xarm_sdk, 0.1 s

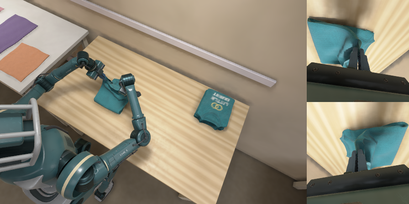R 559 -82 915, 19 28 -94, -98 -2 -20, 4. L 562 86 915, 21 -29 -93, 98 1 21, 4. Base. Camera 129 -481 1844, 42 20 -89, 49 -87 3
right.set_servo_cartesian([558.6, -82.1, 914.7, -168.0, 15.9, -85.7])
right.set_gripper_position(28)
left.set_servo_cartesian([562.1, 85.9, 915.2, 167.1, 16.6, 87.1])
left.set_gripper_position(32)
base.move(0.0, 0.0, 0.0)

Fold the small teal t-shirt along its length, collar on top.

right.set_servo_cartesian([572.6, -81.2, 896.9, -171.5, 15.0, -86.9])
right.set_gripper_position(0)
left.set_servo_cartesian([577.7, 86.6, 897.4, 170.7, 15.7, 88.0])
left.set_gripper_position(0)
base.move(0.0, -0.1, 0.0)
